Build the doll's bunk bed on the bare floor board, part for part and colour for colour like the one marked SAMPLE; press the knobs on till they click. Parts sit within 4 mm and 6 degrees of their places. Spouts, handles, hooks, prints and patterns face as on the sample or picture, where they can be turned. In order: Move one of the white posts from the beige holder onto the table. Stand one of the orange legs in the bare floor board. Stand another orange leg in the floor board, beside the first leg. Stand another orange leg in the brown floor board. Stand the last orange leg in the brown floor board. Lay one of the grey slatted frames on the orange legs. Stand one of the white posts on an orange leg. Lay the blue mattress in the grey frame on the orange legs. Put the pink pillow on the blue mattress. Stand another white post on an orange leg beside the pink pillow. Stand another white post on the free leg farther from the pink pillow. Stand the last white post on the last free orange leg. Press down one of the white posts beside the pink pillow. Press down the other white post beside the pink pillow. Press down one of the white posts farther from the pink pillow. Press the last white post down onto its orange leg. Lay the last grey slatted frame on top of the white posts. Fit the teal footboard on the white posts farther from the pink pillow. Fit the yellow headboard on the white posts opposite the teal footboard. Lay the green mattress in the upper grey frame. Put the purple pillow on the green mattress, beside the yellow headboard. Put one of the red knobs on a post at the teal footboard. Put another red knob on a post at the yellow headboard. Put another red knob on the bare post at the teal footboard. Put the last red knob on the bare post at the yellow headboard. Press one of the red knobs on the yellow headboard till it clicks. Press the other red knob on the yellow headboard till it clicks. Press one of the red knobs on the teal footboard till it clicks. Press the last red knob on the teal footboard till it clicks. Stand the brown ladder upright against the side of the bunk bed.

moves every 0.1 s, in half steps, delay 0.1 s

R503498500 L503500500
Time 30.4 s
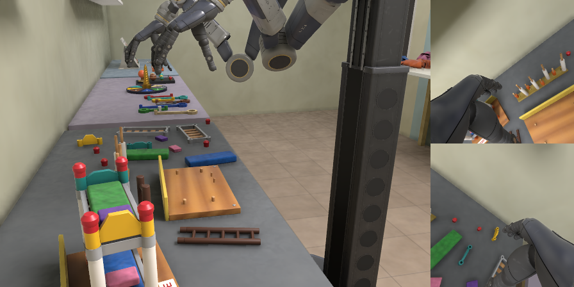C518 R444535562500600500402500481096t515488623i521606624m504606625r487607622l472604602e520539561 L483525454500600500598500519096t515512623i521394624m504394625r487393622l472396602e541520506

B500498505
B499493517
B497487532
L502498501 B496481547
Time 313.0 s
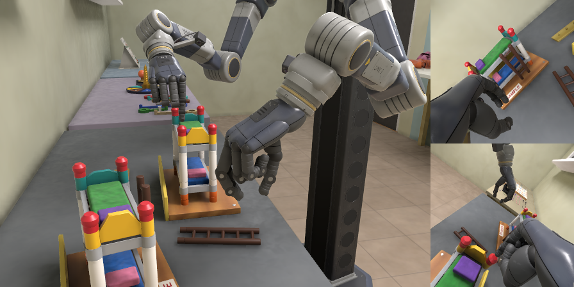C518 R480550446513598482523480405000t521544580i518548624m506543574r490540566l478539559e505535538 L511561377500600500599500516025t515473624i523433626m507433625r490460566l479461559e587534431

R501496508
R499494520i500499500
R494494540i500498500
R489496565
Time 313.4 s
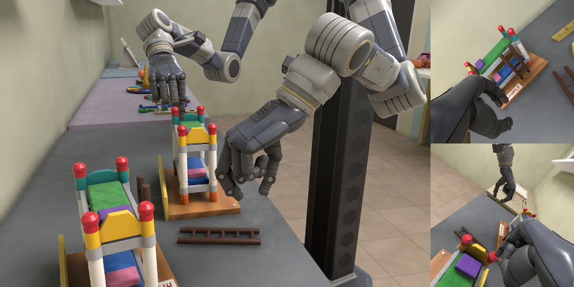C518 R479549450513598482523480405000t521544580i518547624m506543574r490540566l478539559e505536540 L511561377500600500599500516025t515473624i523433626m507433625r490460566l479461559e587534431

R486498583i500501500
R485498593
R484498598
R483498599498500499500
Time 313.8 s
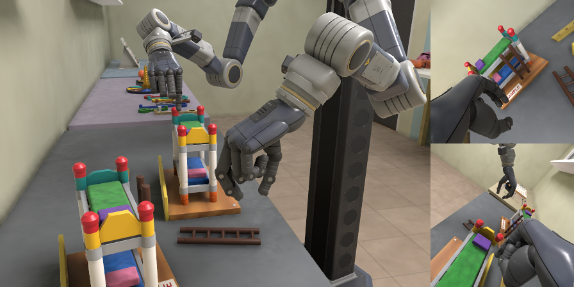C518 R476549467513598482523479405000t521544580i518546624m506543574r490540566l478539559e506541547 L511561377500600500599500516025t515473624i523433626m507433625r490460566l479461559e587534431

R484498595i499502501
R485498588501500498500
R487500570
R493502547
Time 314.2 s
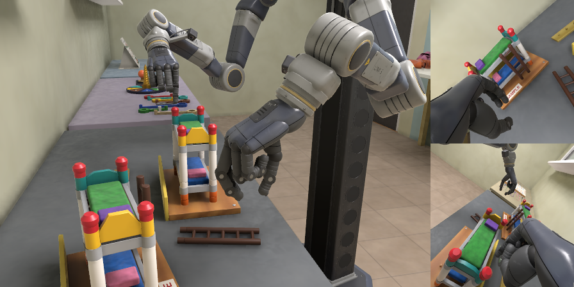C518 R472549487513597481522479405000t521544580i517547624m506543574r490540566l478539559e509546557 L511561377500600500599500516025t515473624i523433626m507433625r490460566l479461559e587534431

R496504526
R498506511
hold
hold
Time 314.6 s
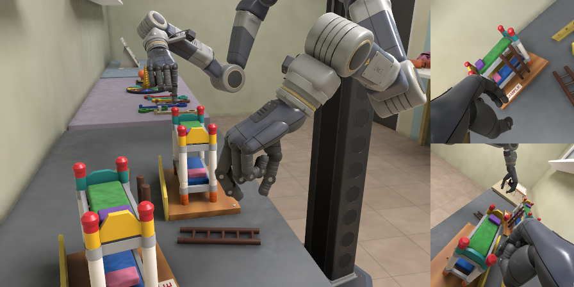C518 R471550490513597482522479405000t521544580i517547624m506543574r490540566l478539559e510546558 L511561377500600500599500516025t515473624i523433626m507433625r490460566l479461559e587534431

hold
R502508504
R500518506
R500526506
R502528504
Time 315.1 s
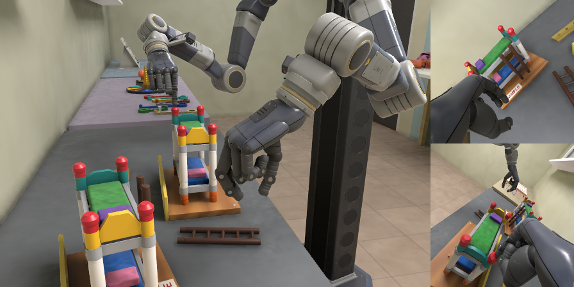C518 R471553491513597481523479405000t521544580i517547624m506543574r490540566l478539559e511547559 L511561377500600500599500516025t515473624i523433626m507433625r490460566l479461559e587534431

R502534504
R500540506503500500500
R502542507i500501500
hold
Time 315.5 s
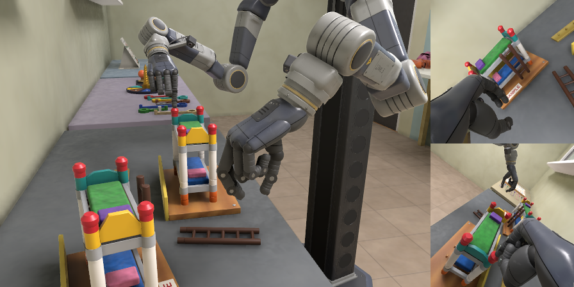C518 R471553491512597479522476405000t521544580i517548625m506543574r490540566l478539559e511547560 L512561377500600500599500516025t515473624i523433626m507433625r490460566l479461559e587534431

R505542507
R506542508i500501501
R504542511i500502501
R501542511i500501500
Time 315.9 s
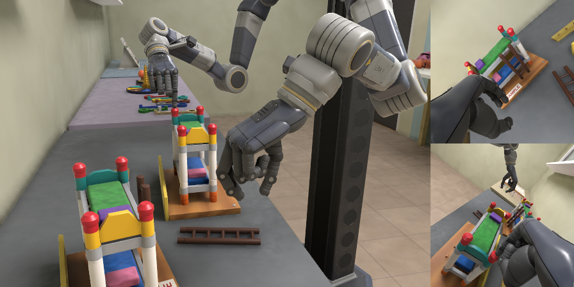C518 R471553491512597479522476405000t521544580i517550625m506543574r490540566l478539559e512547560 L512561377500600500599500516025t515473624i523433626m507433625r490460566l479461559e587534431

R499542504i500497499
R497542500i501495498
R502542501i500498499
R505540504i501496499
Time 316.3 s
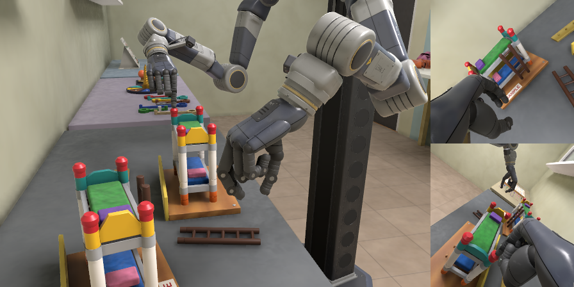C518 R471553491513597478523476406000t521544580i517550625m506543574r490540566l478539559e511547560 L512561377500600500599500516025t515473624i523433626m507433625r490460566l479461559e587534431

R506526505i500496499
R505512504i501495498
R504494501i501496498
R504482501
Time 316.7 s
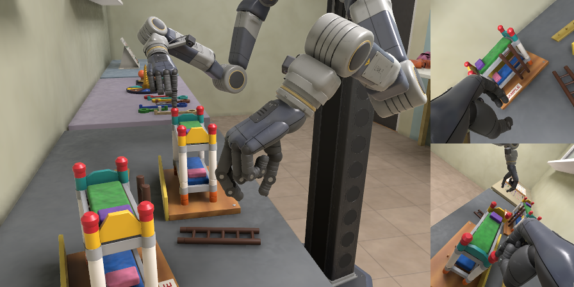C518 R471553491513597481522478405000t521544580i517546624m506543574r490540566l478539559e511547559 L511561377500600500599500516025t515473624i523433626m507433625r490460566l479461559e587534431

R504480501i500499500
hold
Ri500500501
Ri499503501
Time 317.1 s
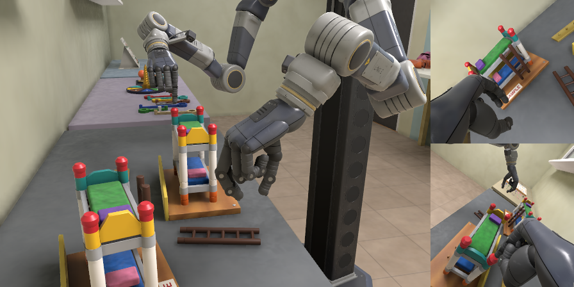C518 R472550491513597482522479405000t521544580i518545624m506543574r490540566l478539559e510547559 L511561377500600500599500516025t515473624i523433626m507433625r490460566l479461559e587534431

Ri500502501
hold
R500500503i500501500
R500500503
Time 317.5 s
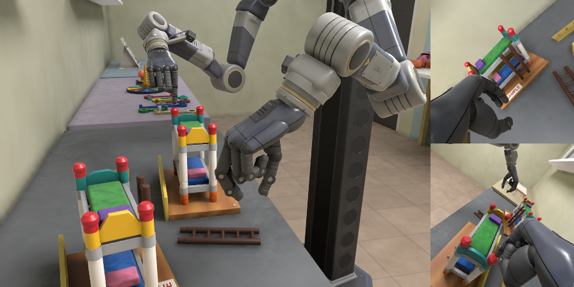C518 R471550491513597482523479405000t521544580i518547624m506543574r490540566l478539559e510547558 L511561377500600500599500516025t515473624i523433626m507433625r490460566l479461559e587534431

hold
Ri500499500
Ri500500501
hold
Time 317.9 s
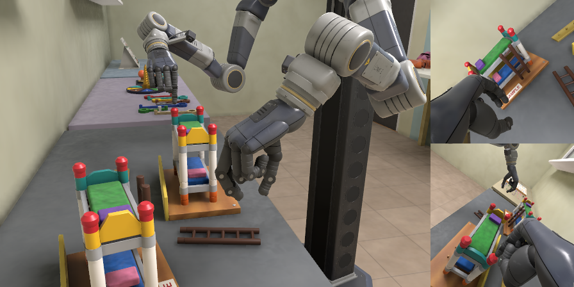C518 R471550491513597482522479405000t521544580i517548624m506543574r490540566l478539559e510546558 L511561377500600500599500516025t515473624i523433626m507433625r490460566l479461559e587534431

R503494503
R506482502
R517478504
R535486509
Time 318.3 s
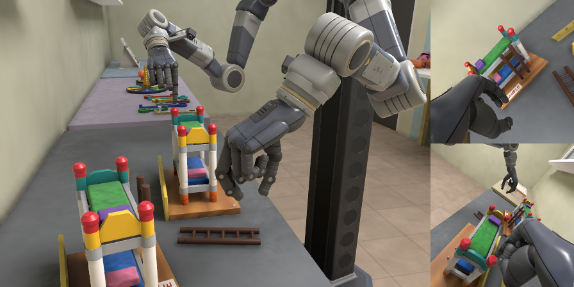C518 R472548491513597482522479405000t521544580i518547624m506543574r490540566l478539559e509546558 L511561377500600500599500516025t515473624i523433626m507433625r490460566l479461559e587534431

R552498513
R565506514
R562510514
R545510510
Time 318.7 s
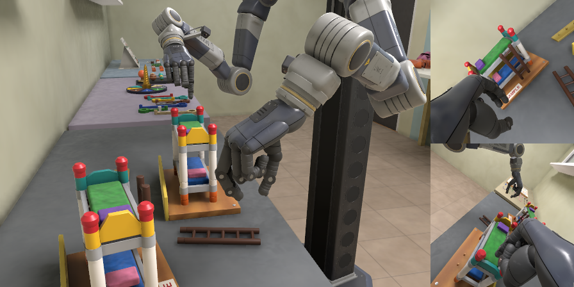C518 R485548493513597482522479405000t521544580i518547624m506543574r490540566l478539559e518550563 L511561377500600500599500516025t515473624i523433626m507433625r490460566l479461559e587534431

R523508507
R510506504
R503504503
R500502503
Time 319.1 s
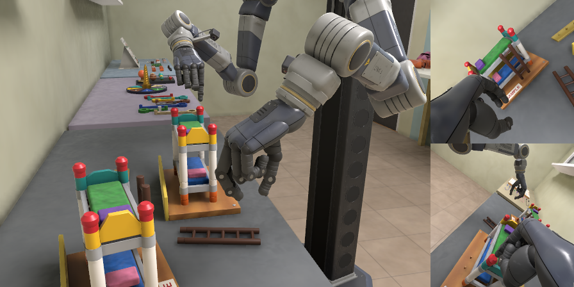C518 R488550494513597482522479405000t521544580i518547624m506543574r490540566l478539559e520551564 L511561377500600500599500516025t515473624i523433626m507433625r490460566l479461559e587534431

hold
hold
R499508502
R499518502
R500526503
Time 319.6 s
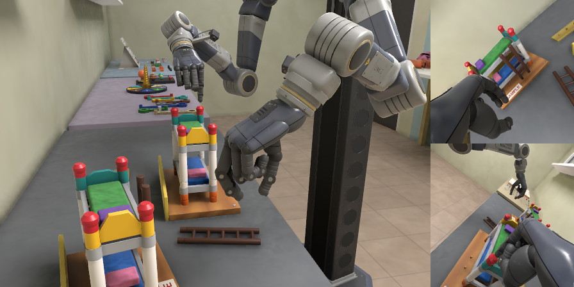C518 R488550494513597482522479405000t521544580i518547624m506543574r490540566l478539559e521551564 L511561377500600500599500516025t515473624i523433626m507433625r490460566l479461559e587534431

R500528503
R500532506
R500540506
R498540506i499502501
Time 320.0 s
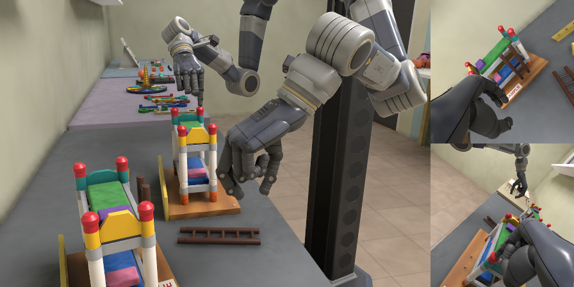C518 R488553493513597480523477405000t521544580i518546624m506543574r490540566l478539559e522552566 L512561377500600500599500516025t515473624i523433626m507433625r490460566l479461559e587534431

R498540506
R502540507i499503501
R502542510
R499542510i499503501
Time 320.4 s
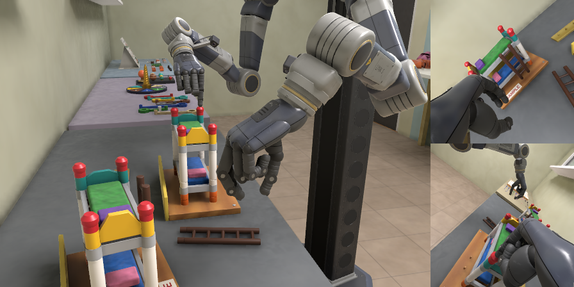C518 R488553493513597479523476406000t521544580i517547624m506543574r490540566l478539559e523552566 L512561377500600500599500516025t515473624i523433626m507433625r490460566l479461559e587534431

R496542510i499503501
R493542505
R493540502
R497540500
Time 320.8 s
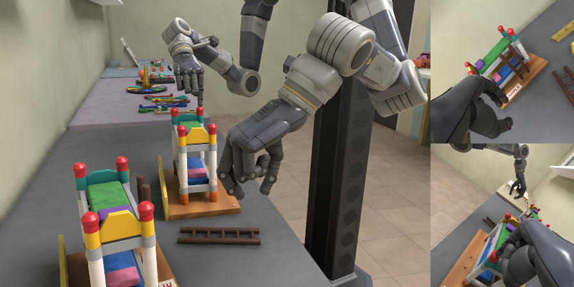C518 R488553494513597478523476406000t521544580i517549625m506543574r490540566l478539559e523552566 L512561377500600500599500516025t515473624i523433626m507433625r490460566l479461559e587534431

R500538503
R500526503
R502510501
R500494500i499500500
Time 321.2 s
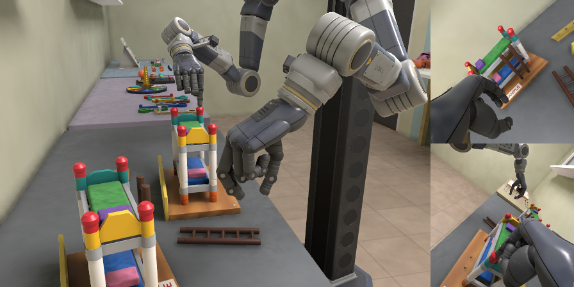C518 R488553494513597479523477405000t521544580i517549625m506543574r490540566l478539559e522552566 L512561377500600500599500516025t515473624i523433626m507433625r490460566l479461559e587534431

R502480501
R503480503i500499500
hold
hold
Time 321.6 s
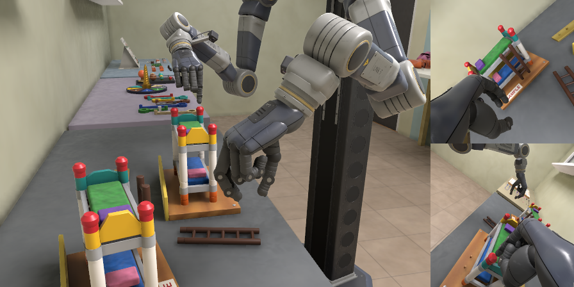C518 R488550493513597482522479405000t521544580i517548625m506543574r490540566l478539559e520551564 L511561377500600500599500516025t515473624i523433626m507433625r490460566l479461559e587534431

hold
R499488504500502500500 L499504507500494500500t500504500i500497500m500496500
R499478510500504500500 L499510513500488500500t500513500i500488500m500488500
R499486523503510503500 L502516523499480502500t500520500i500481500m500481500
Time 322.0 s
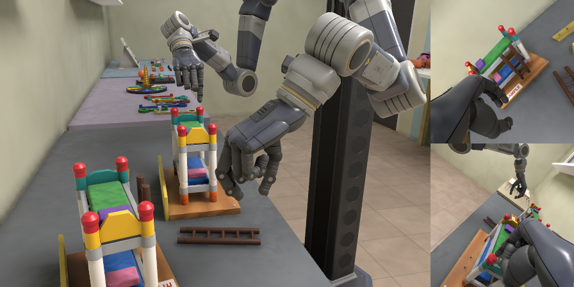C518 R488549494513597482522479405000t521544580i517548625m506543574r490540566l478539559e520551564 L511561378500600500598500519029t515475624i523431626m507431625r490460566l479461559e587535433

R497500537505516504500 L502522531499472502500
R494514553507522504500 L501526535500468500500
R492524564510528504500 L501528535500466500500
R489528570512530505500 L501530535499464502500
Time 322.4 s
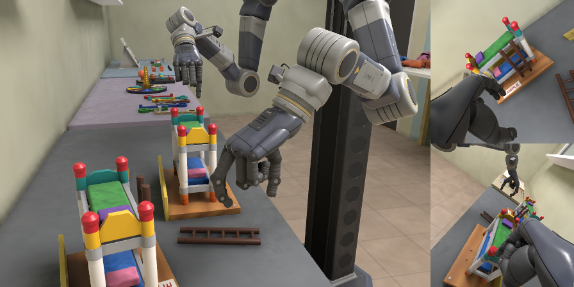C518 R486549503508598485509484402000t521544580i517548625m506543574r490540566l478539559e526553569 L511567384500600500592500539064t515493625i523414626m507414625r490460566l479461559e588543443

R489530570513530506500 L501530538499464502500
R489530570513532506500 L501528538499464502500
R489530570513532503500 L500528537500464500500
R489526565511528502500 L501528535500464500500
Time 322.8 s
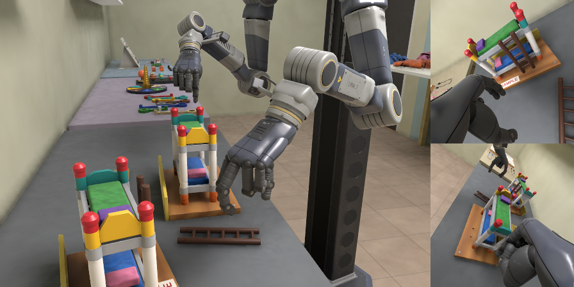C518 R484556518502600493485493401000t521544580i517548625m506543574r490540566l478539559e537554576 L511573391499600499578501563065t515494624i523414626m507413625r490460566l479461559e587549457

R491524553510522501500 L501530535497464500500
R493518539507516501500 L501530535497466500500
R496510526504512501500 L500530537500466500500
R499504513 L501530535500464500500
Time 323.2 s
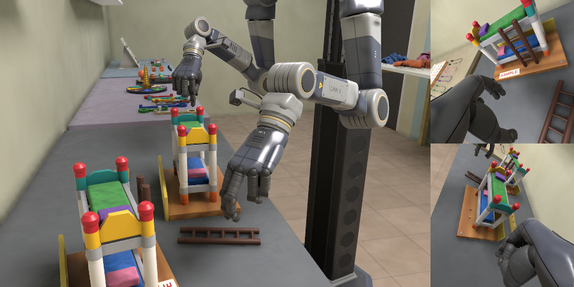C518 R482560528501600498471499404000t521544580i517548625m506543574r490540566l478539559e543554579 L511579398499600498561502579065t515494624i523414626m507413625r490460566l479461559e586552466

L501530535500464500500
L501530535499464502500
L503530537497464500500
L503530537498464499500
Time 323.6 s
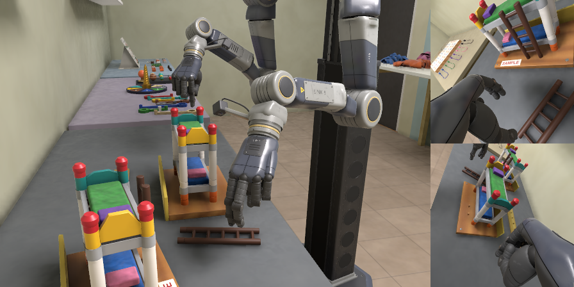C518 R481561529500600500469500405000t521544580i517548625m506543574r490540566l478539559e544554579 L511586405499600498537503593065t515493624i523414626m507413625r490460566l479461559e586553474

L501528535500464500500
L501526530499468502500
L500522524499474502500
L503522515500484500500
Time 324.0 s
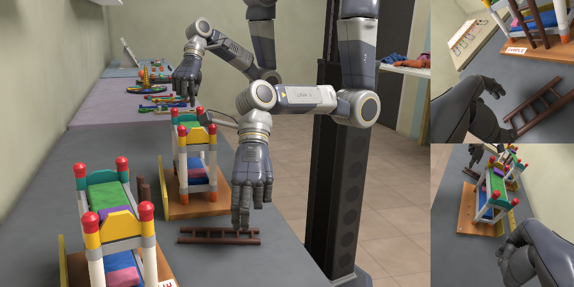C518 R481561529500600500469500405000t521544580i517548625m506543574r490540566l478539559e544554579 L511593413499600496510504599065t515493624i523414626m507413625r490460566l479461559e585554476

L502520507
L502514504500498500500
hold
hold
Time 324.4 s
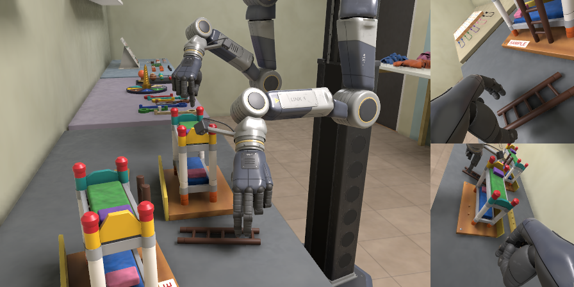C518 R481561529500600500469500405000t521544580i517548625m506543574r490540566l478539559e544554579 L511596415500600496504504600065t515494624i523414626m507413625r490460566l479461559e585554476

hold
L500508500
L500518500501502498500
L500524500
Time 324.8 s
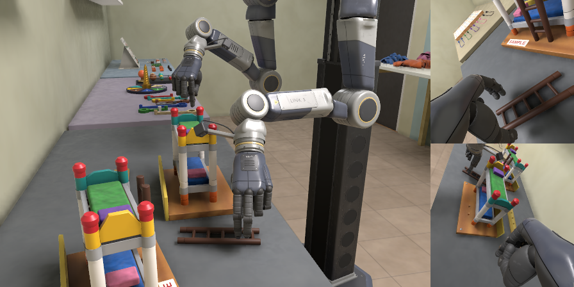C518 R481561529500600499469500405000t521544580i517548625m506543574r490540566l478539559e544554579 L511598415500600496505504600065t515494624i523414626m507413625r490460566l479461559e585554475

L500526500
L502524501502500501500
L502518501
L502510501
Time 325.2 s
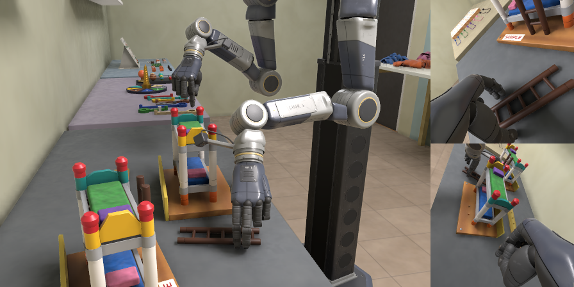C518 R481561529500600500469500405000t521544580i517548625m506543574r490540566l478539559e544554579 L511603415500600497505503600065t515494624i523414626m507413625r490460566l479461559e585554475

hold
R502500501 Lt501499500
Lt501495500i500503500m500504500
Lt501494500m500505500
Li500504499
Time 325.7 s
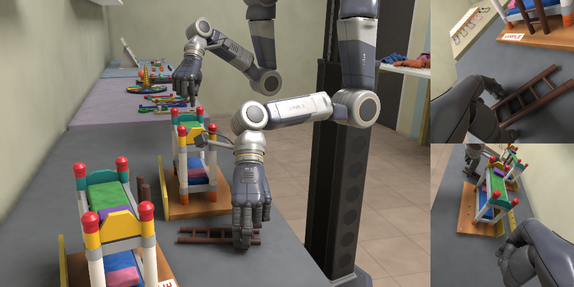C518 R481561530500600499469500405000t521544580i517548625m506543574r490540566l478539559e544554579 L511603415500600498505502600064t514494624i523415626m507415625r490460566l479461559e585554475

Li500504499m500505500
Lt501494500i500505500m500505500
Li500505500m500505500
L503504500t501499500i500505500m500505500
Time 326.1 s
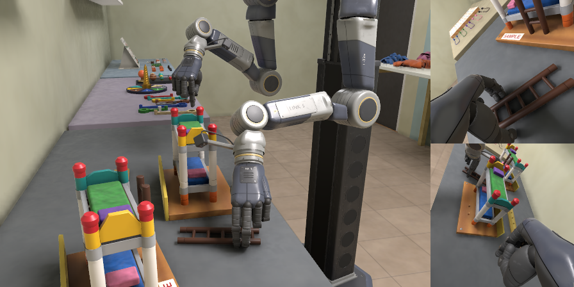C518 R481561530500600499469500405000t521544580i517548625m506543574r490540566l478539559e544554579 L511603415500600498505502600057t514493624i523420625m507421625r490460566l479461559e585554475

Li500505500m500505500
Li500504500m500505500
Li500504500m500505500
Li500504500m500505500
